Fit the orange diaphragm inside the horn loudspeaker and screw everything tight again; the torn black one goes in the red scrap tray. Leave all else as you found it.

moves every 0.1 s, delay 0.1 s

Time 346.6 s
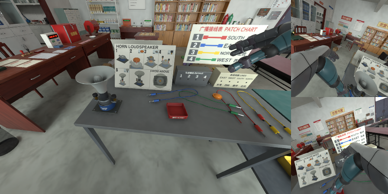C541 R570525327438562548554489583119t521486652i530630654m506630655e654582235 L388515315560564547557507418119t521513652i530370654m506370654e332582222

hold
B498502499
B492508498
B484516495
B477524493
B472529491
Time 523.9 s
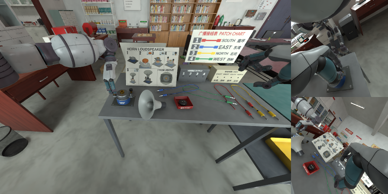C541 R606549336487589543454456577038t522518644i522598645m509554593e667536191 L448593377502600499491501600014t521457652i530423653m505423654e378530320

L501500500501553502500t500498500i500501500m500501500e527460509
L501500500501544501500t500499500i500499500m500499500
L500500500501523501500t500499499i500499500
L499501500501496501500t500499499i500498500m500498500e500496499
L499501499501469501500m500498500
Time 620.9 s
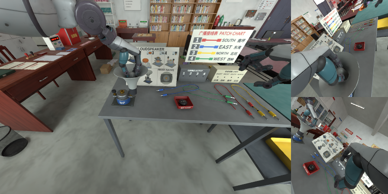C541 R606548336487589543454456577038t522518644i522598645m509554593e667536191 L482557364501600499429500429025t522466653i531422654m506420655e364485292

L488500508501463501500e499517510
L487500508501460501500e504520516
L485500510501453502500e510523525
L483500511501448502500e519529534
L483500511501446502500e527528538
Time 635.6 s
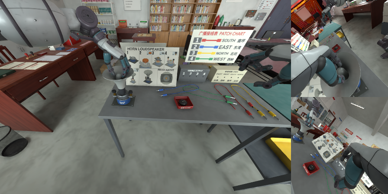C541 R606548336487589543454456577038t522518644i522598645m509554593e667536191 L463563375498600499400498506034t521470653i530415654m506415654e361507301

L501500500502463499500e485484475
L501500499501464499500
L502499499501466499500e493489485
L501500499502468500500e494500492
L500501500502468501500e496506498
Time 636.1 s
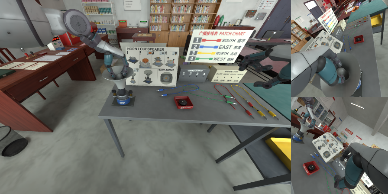C541 R605548336487589543454456577038t522518644i522598645m509554593e667536191 L463563375500600498420499440034t521470653i530415654m506415654e354499290

L500500501501466501500e499512505
L501500501501464500500e503515511
L501500501501463501500e506516516
L501499501501460501500e515512523
L501500502501454502500
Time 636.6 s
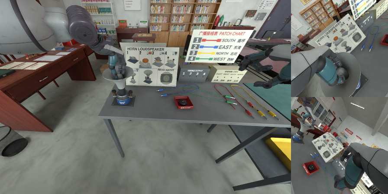C541 R606548336487589543454456577038t522518644i522598645m509554593e667536191 L463563375501600499472499404034t521470653i530415654m506415654e354505293

L501500502501450502500
L502499502501448502500e545478534
L501500501500446502500e550477534
L500499501500445503500
L499500502500445503500t500498500i500501500m500502500e552489532
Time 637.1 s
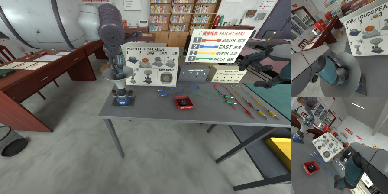C541 R605548336487589543454456577038t522518644i522598645m509554593e667536191 L463563376503600500559498420034t521470653i530415654m506415654e372499308

L499502502499445503500t501494499i499502500m500501500e550486526
L500504501499455503500t500499500i500499500e541483517
L500505500499477502500t500498500i499500500
L499505499t501490498i500505499m500503499
L498505499t502482495i500511497m500506498
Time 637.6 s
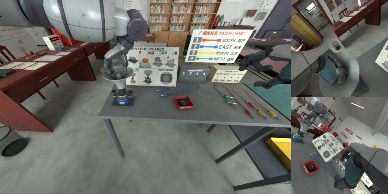C541 R605549336487589543455456577038t522518644i522598645m509554593e667536191 L463565376501600500599499488031t521467653i530415654m506416654e392493318

L499503500500500501500t503470490i500518495m500510497
Lt504462485i500522493m500511496
Li499522493
Li499523493m501513496
Li499523492
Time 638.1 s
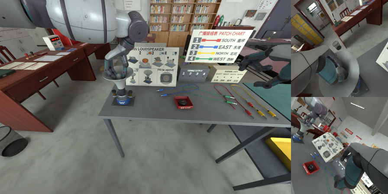C541 R605549336487589543454456577038t522518644i522598645m509554593e667536191 L463566376500600500599500489025t522464652i530418654m505418654e393494319

hold
Lt503463485
L499504500500511500500
L499504500500532500500e478498487
L499504500499549499500e462501478
L499504499499556499500e453508473
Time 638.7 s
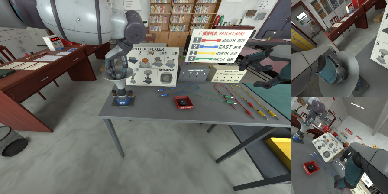C541 R605549336487589543455456577038t522518644i522598645m509554593e667536192 L463566376499600500591501459025t522464652i530419654m505418654e389493317

L499504499500557499500e446524472
L499504499500557498500e442535469
L498504499500555498500e448533467
L499504499500551498500e455527467
L499504500500548498500e464525471
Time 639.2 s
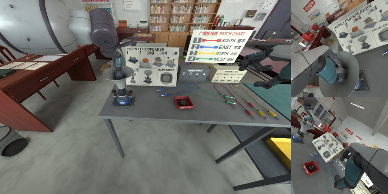C541 R606548336487589543454456577038t522518644i522598645m509554593e667536192 L464566376498600500513500401025t522464652i530419654m506418654e365503303

L499503500500544498500e472521476
L498503500500541498500
L499503500499539498500
L499503501499538499500
L499503501499537499500
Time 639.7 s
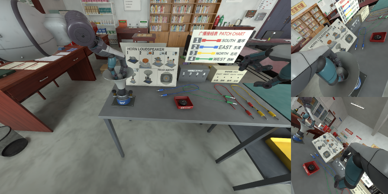C541 R606548336487589543454456577038t522518644i522598645m509554593e667536192 L463566375499600500440500420025t521464652i530419654m505418654e351513293

L499503501499537499500e501520507
L499503501499538499500
L499503501499539499500
L500503502499540500500
L500503502499543500500e523508527
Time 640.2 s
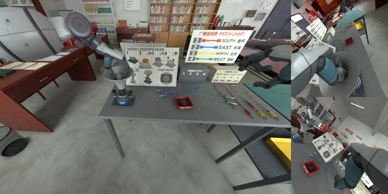C541 R606549337487589543454456577038t522518644i522598645m509554593e667536192 L463566375500600500403500477025t521464652i530419654m506418654e353522296

L500503502499547500500
L500503502499552501500e537503537
L500503502499555501500
L501503502499556501500e547496537
L501503502499557501500e548490533
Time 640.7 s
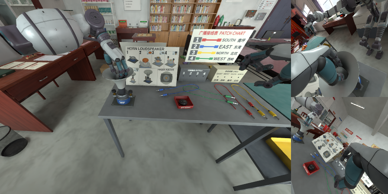C541 R605548336487589543455456577038t522518644i522598645m509554593e667536191 L462565375501600500423501563025t521464652i530419654m506418654e368525312

L501503502500557501500
Re500502500 L502503502500556502500t505463486m501514494e544482524
L502503501500550502500e539455513
L502503501500543502500t504463485m501513495e534443504
L500503501500538502500t503468489i499519494m500510496e530449500
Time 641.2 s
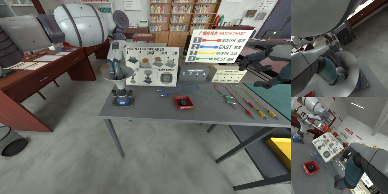C541 R605548336487589543454456577038t522518644i522598645m509554593e667536191 L462566376501600500509500600025t522464653i531419654m506418654e391514325

L500501500500526501500t501486497i499508498m500504499e521465499
L500499500t501500500i500499500m501500500
L500496500500498501500t500501500m500499500
L500493499500489501500m500499500
L500493499500474500500t500500499i500499500m500499500e491498495
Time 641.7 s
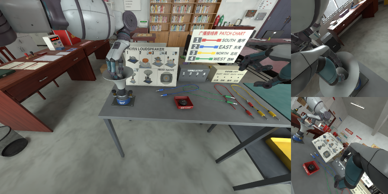C541 R606548336487589543454456577038t522518644i522598645m509554593e667536191 L462565376500600500534500594028t522466653i531417654m506417655e399500324

L499497499500458500500t500502500i500498500m500497500e482498491
L499500499500450500500m500498500
L499500499500447500500t500503500e460513483
L499501499500447499500e452524480
L499500499501447499500e447530475
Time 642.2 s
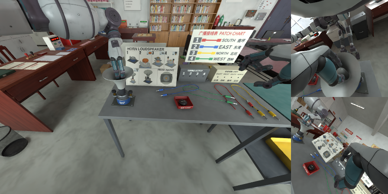C541 R606548336487589543454456577038t522518644i522598645m509554593e667536191 L463564375498600500455499589032t522468653i531416654m506415655e388501319

L499500499501447499500t499501501i499499501m500499500
L500499498501447498500
L501498498501449498500e458499462
L501499498501451498500e465492463
L501499499502454498500
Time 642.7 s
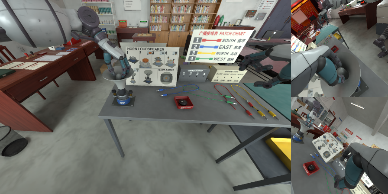C541 R606548336487589543454456577038t522518644i522598645m509554593e667536191 L463564375498600499401498514035t521470653i530415655m506414655e364508304

L501500499502459498500e479488471
L501500500502462499500
L501500500502465499500
L501500499501467499500e492495487
L501500499501468500500e494504494
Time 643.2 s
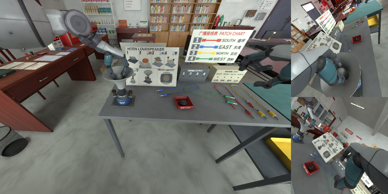C541 R605548336487589543454456577038t522518644i522598645m509554593e667536191 L463564375500600499417499444035t521470654i530415655m506414655e354500291

L501500500501467501500e496510500
L501500501502466501500e498514505
L501500501502465501500e502516511
L501500501501462501500e507518518
L500500501501457501500e516521527
